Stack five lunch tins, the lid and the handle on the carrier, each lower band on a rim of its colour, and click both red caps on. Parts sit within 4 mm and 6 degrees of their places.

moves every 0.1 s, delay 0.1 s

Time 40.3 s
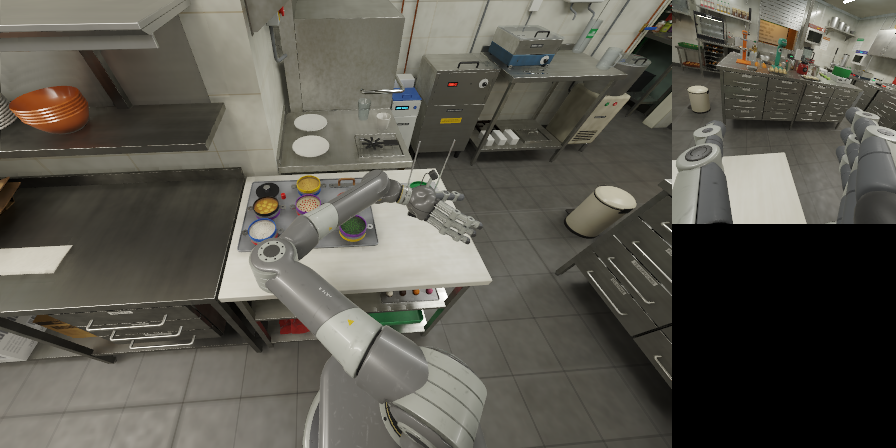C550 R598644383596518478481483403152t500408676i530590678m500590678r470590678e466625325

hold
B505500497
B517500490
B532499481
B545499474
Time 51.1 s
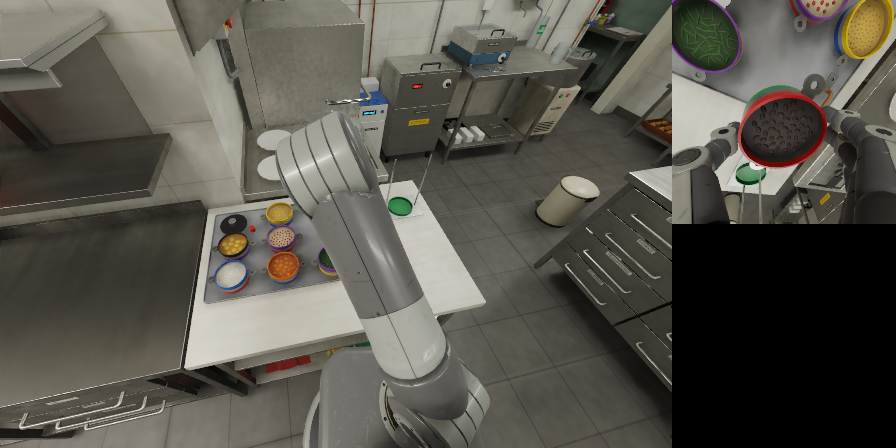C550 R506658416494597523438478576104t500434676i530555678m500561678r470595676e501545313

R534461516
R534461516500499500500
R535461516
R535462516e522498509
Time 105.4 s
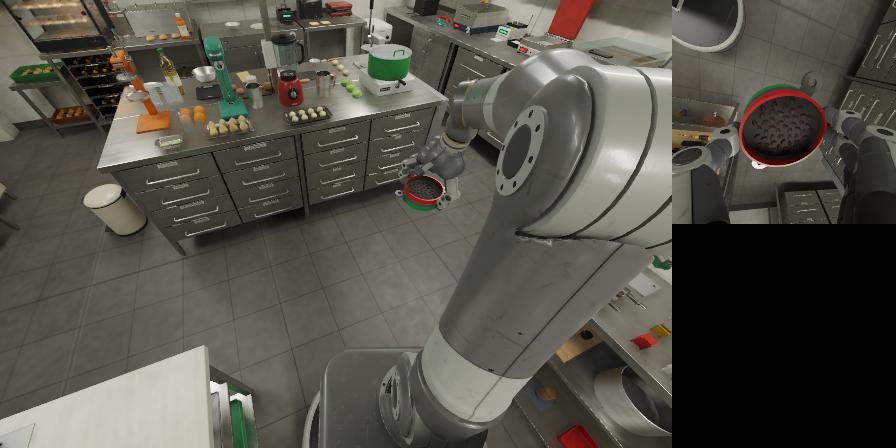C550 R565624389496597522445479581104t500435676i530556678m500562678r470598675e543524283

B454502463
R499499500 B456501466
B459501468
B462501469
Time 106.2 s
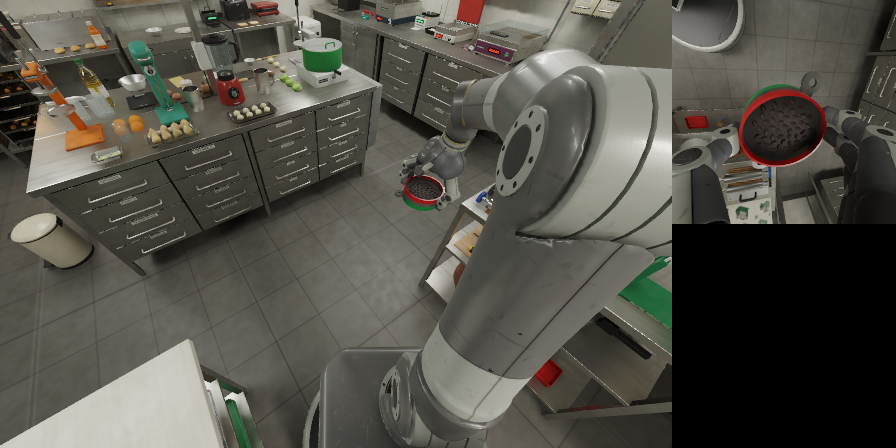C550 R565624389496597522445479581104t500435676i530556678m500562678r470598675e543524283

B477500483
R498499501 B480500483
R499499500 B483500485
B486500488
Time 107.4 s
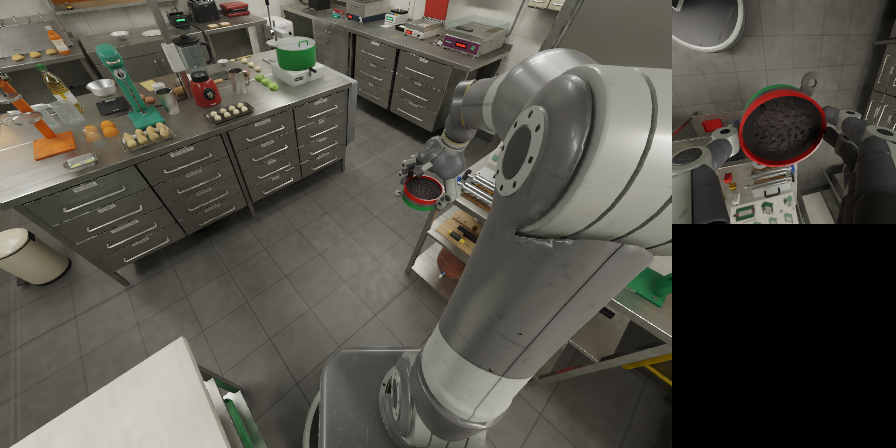C550 R565624389496597522445479581104t500435676i530556678m500562678r470598675e543524283

B501500505
B502500511
B503500516
B503500521
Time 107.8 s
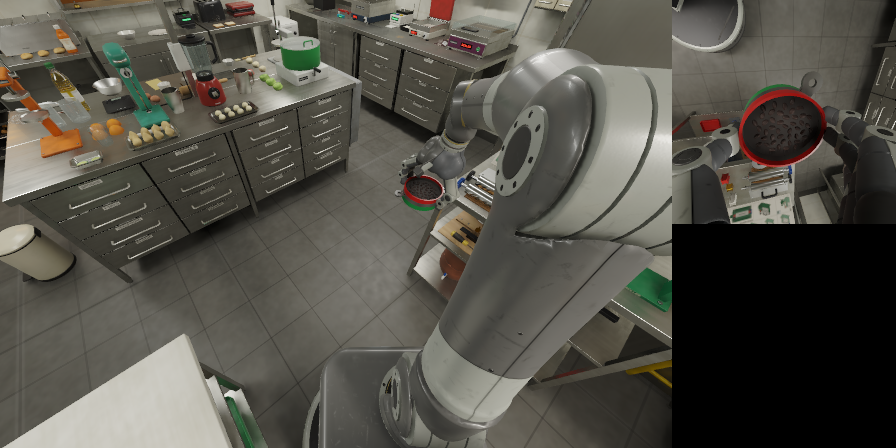C550 R565624389496597522445479581104t500435676i530556678m500562678r470598675e543524283

R499499500 B504500526
B505500532
B506500537
B507500541
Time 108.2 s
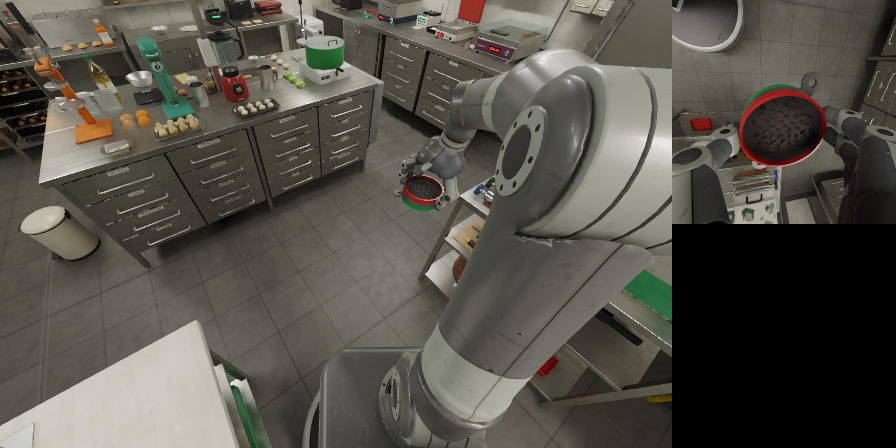C550 R565624389496597522445479581104t500435676i530556678m500562678r470598675e543524283

B508500546
B509500551
R499499500 B509500555
B510501559
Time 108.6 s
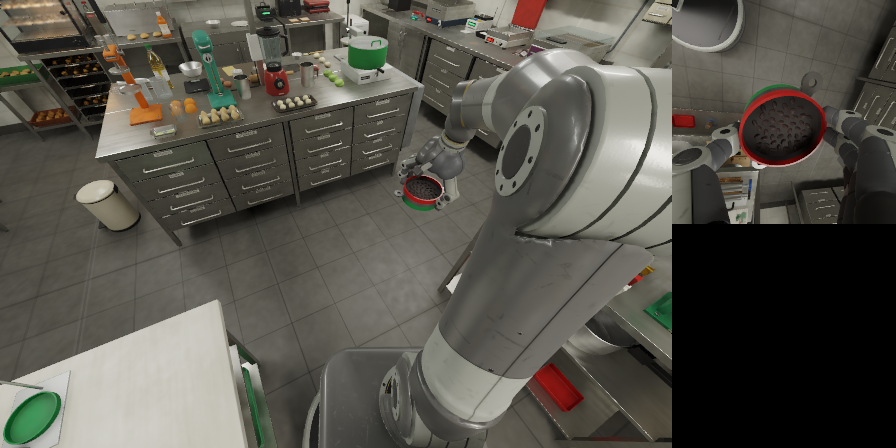C550 R565624389496597522445479581104t500435676i530556678m500562678r470598675e543524283

B510501563
B511501566
B512501569
B512501572
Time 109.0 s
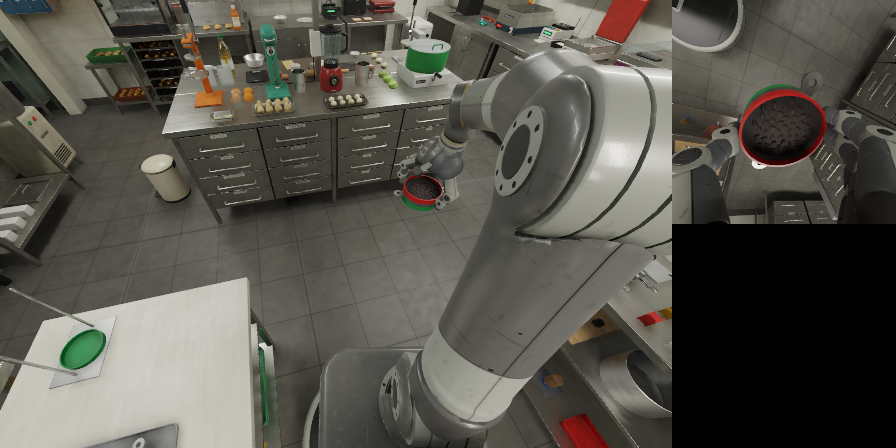C550 R565624389496597522445479581104t500435676i530556678m500562678r470598675e543524283

B512501575
R499498499 B513501577
B513501579
B513501580
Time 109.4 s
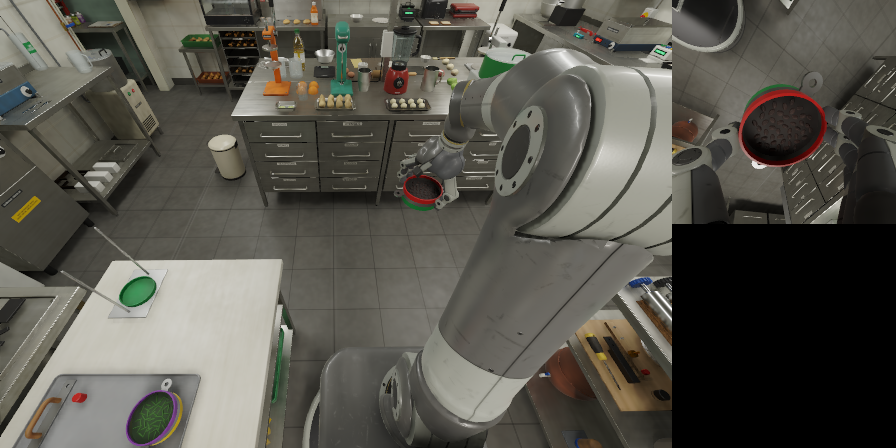C550 R564624389496597522445479581104t500435676i530556678m500562678r470598675e543524283

B514501582
B514501583
B514501584
B514501584
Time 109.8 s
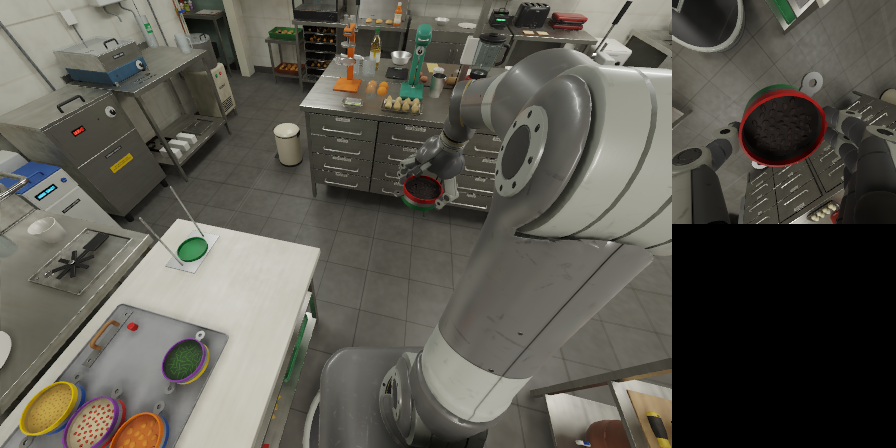C550 R564624389496597522445479581104t500435676i530556678m500562678r470598675e543524283

B514501583
B514501582
B513501582
B513502581
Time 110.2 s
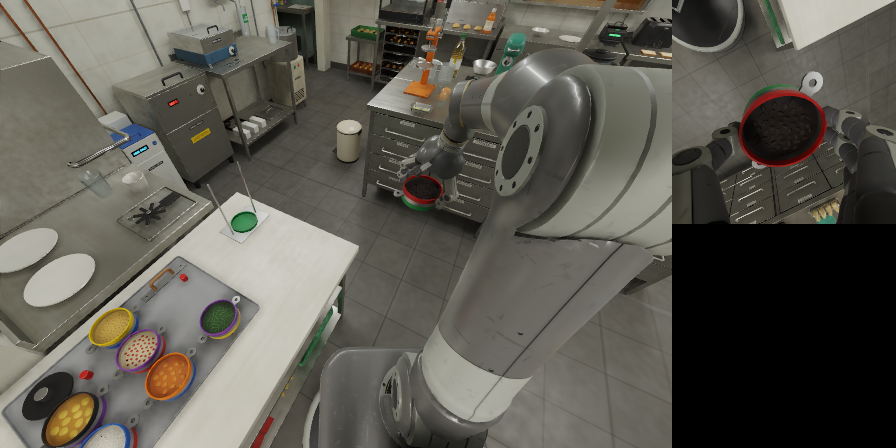C550 R564624389496597522445479581104t500435676i530556678m500562678r470598675e543524283

B513502579
B513501575
B512501573
B512501571
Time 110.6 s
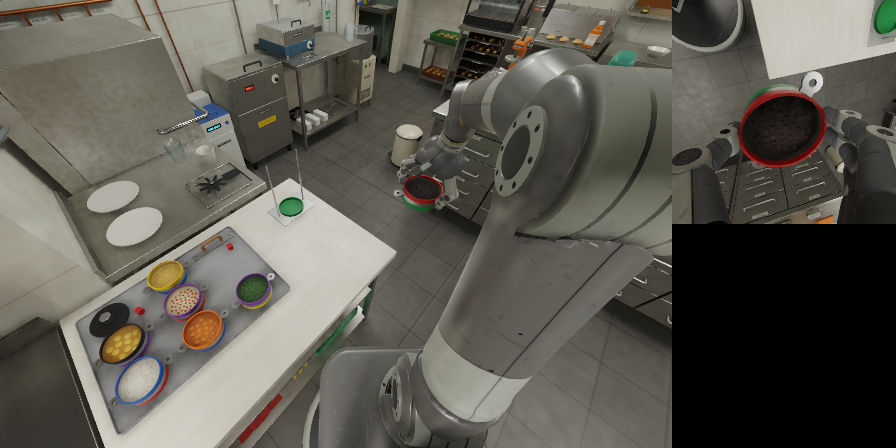C550 R564624389496597522445479581104t500435676i530556678m500562678r470598675e543524283

B512501569
B511501565
B510501561
B509501558
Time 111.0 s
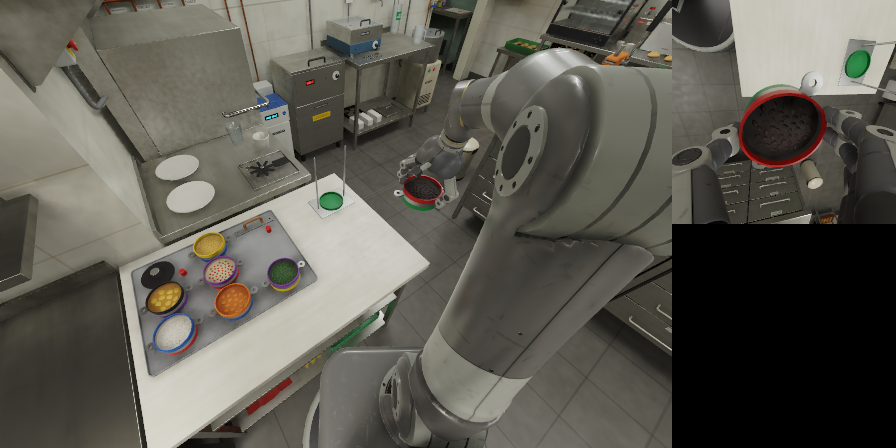C550 R564624389496597522445479581104t500435676i530556678m500562678r470598675e543524283

B509501554
R501499499 B508501549
B507501544
B506501540
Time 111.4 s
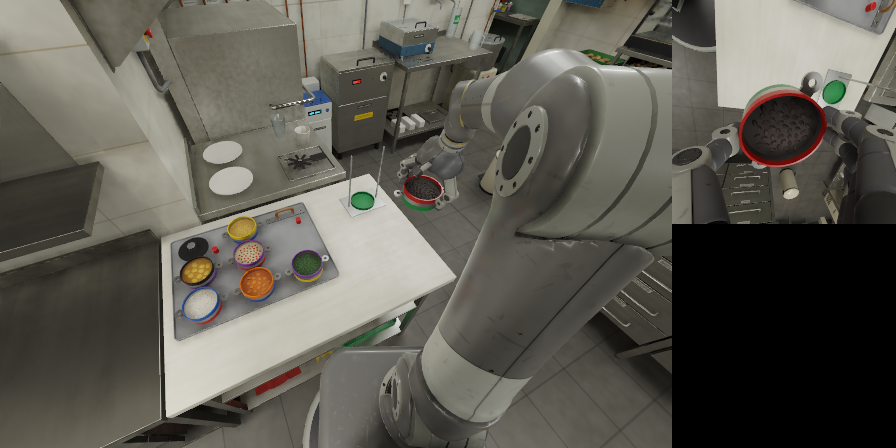C550 R565624388496597522445479581104t500435676i530556678m500562678r470598675e543524283

B506501535
B505501529
B504501524
B503501519
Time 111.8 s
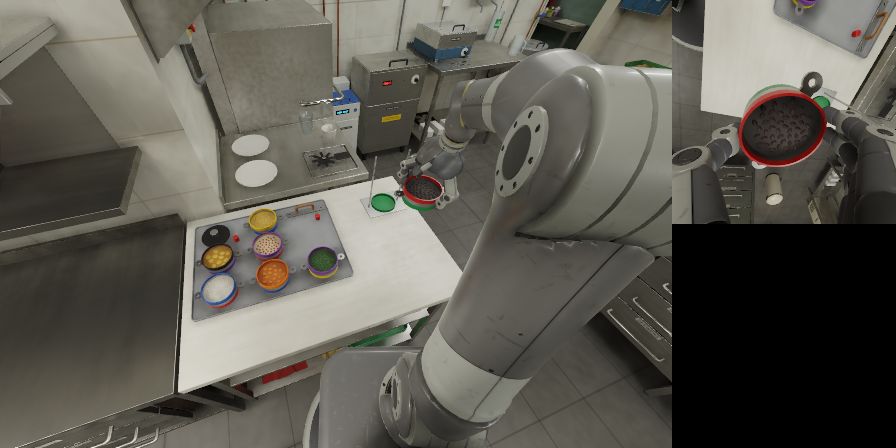C550 R565624388496597522445479581104t500435676i530556678m500562678r470598675e543524283

R501498499 B502501514
B501501509
hold
R501499500
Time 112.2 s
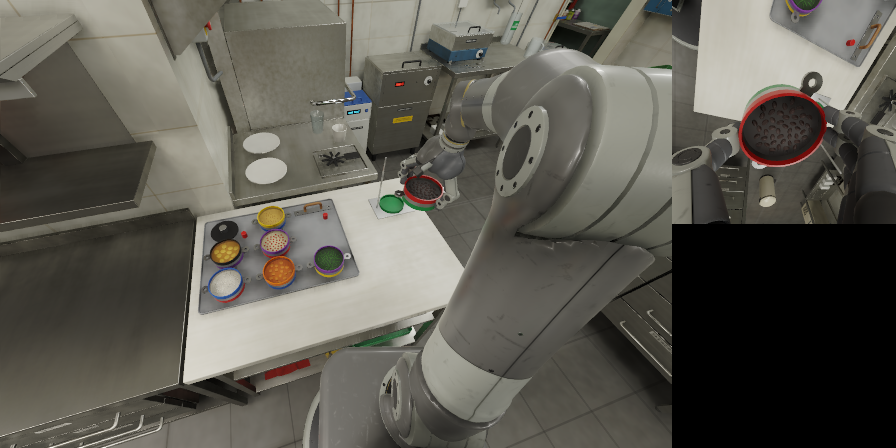C550 R565624388496597522445479581104t500435676i530556678m500562678r470598675e543523283

hold
hold
hold
R500499505 B500500500
R500499513500499500500
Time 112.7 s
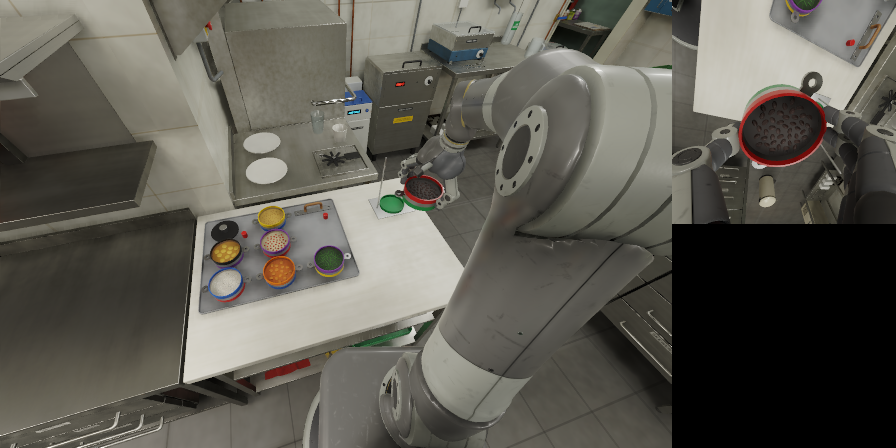C550 R565624389496597522445479581104t500435676i530556678m500562678r470598675e544524284

R499499525500498500500
R499499535500497500500
R499499544500496500500
R499499548500496500500
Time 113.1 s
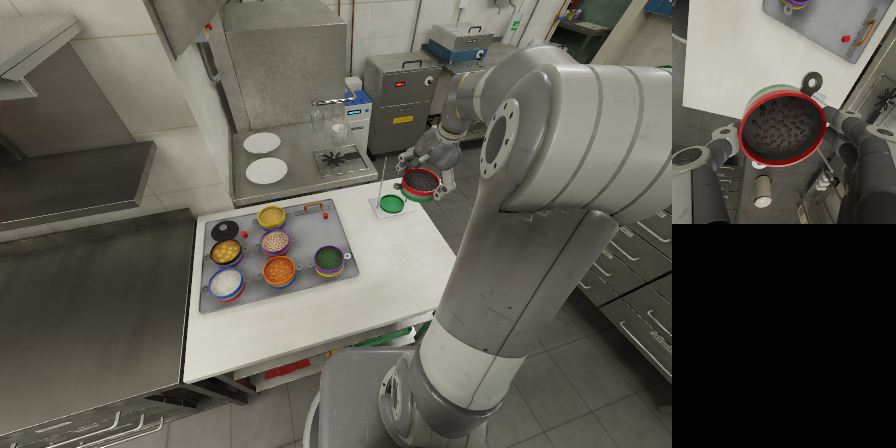C550 R565624402495598522442480579104t500435676i530556678m500562678r470598675e545528298

R499499550501495500500
R499499550501495500500
R499499550501496500500
R499499550501496500500
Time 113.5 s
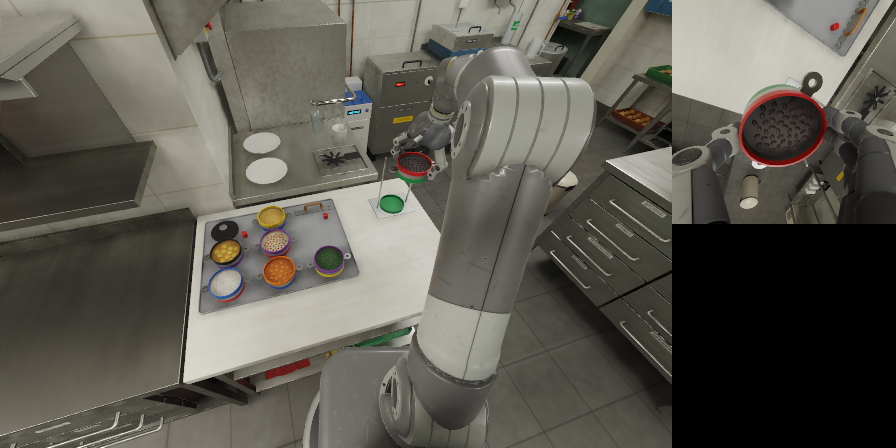C550 R564624424494598521437480575104t500435676i530556678m500562678r470598675e547539318

R498499548501496501500
R499498545501496500500
R500498538502497500500
R499498530502498500500
